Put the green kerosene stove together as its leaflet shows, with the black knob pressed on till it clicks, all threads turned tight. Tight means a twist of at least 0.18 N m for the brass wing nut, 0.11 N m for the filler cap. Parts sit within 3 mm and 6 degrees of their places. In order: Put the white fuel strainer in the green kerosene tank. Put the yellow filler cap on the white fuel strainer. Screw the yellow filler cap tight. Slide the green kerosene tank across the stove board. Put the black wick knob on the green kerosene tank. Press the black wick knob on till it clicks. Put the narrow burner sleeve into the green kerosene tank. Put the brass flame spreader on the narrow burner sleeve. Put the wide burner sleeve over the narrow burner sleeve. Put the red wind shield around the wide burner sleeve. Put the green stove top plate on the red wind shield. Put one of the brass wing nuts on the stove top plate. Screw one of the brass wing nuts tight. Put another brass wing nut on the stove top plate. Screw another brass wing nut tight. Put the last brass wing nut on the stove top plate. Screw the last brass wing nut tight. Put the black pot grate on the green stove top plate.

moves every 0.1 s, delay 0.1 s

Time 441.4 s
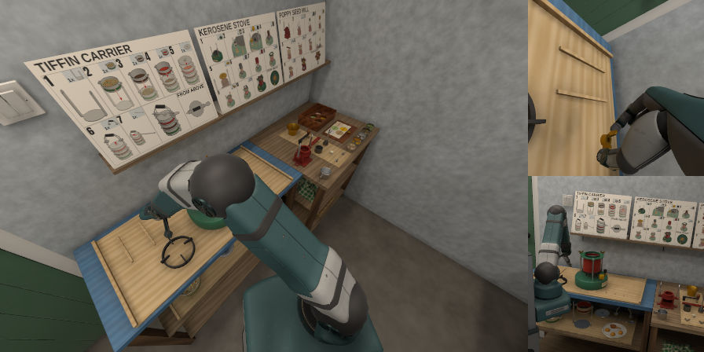C549 R400664344500591540400499501016t515525624i515567625m506545563e489553294

R544456496499504499500
R544456497499504499500
R544456497500504499500
R544456498500505499500
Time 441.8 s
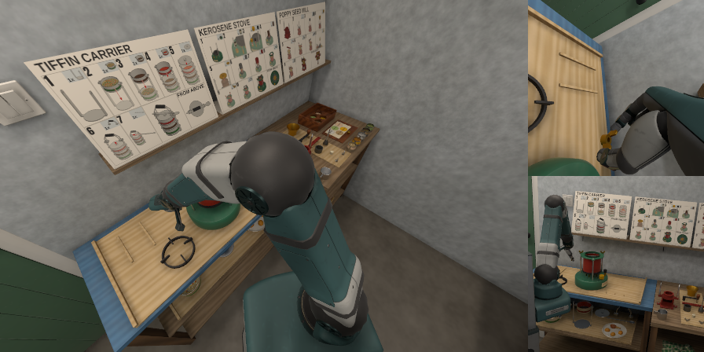C549 R418646342502591540400499506016t515525624i515567625m506545563e508540285

R546460504499506499500
R549466511500508499500
R550477522500511499500
R550486531500513499500
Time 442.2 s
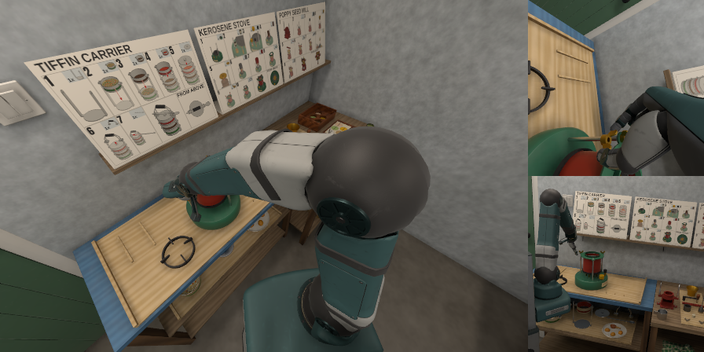C549 R438630344506591540401499515016t515525624i515567625m506545563e525534276

R547495537500514499500
R543499538500513499500
R535501531500511499500
R525501522500507499500
